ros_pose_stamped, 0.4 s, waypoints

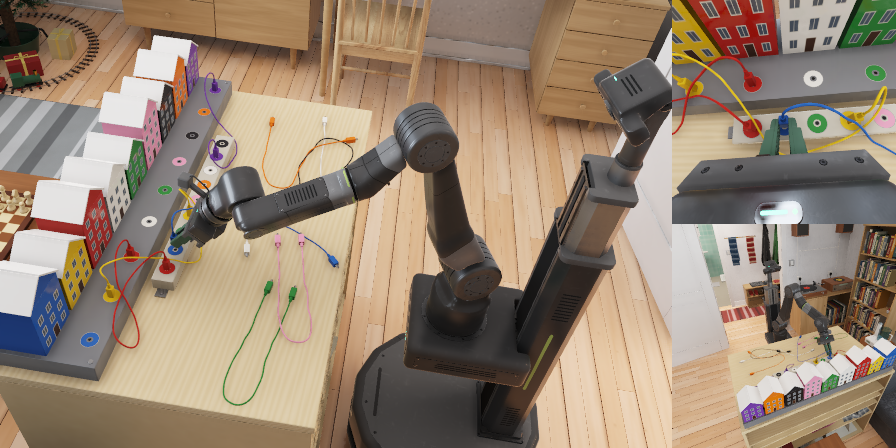R 703 140 932, 64 0 -77, 1 -100 0, 12. Base. Camera 299 1066 1962, 6 -71 -70, -99 -15 7
pose: {position: {x: 0.7031, y: 0.1395, z: 0.9317}, orientation: {x: -0.940, y: -0.004, z: -0.341, w: 0.000}}
gripper: {position: 0.0119}
base: {forward: 0.0000, left: 0.0000, turn_left: 0.000}

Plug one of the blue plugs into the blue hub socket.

pose: {position: {x: 0.7030, y: 0.1390, z: 0.9248}, orientation: {x: -0.940, y: -0.004, z: -0.341, w: 0.000}}
gripper: {position: 0.0000}
base: {forward: -0.0001, left: 0.0000, turn_left: 0.000}
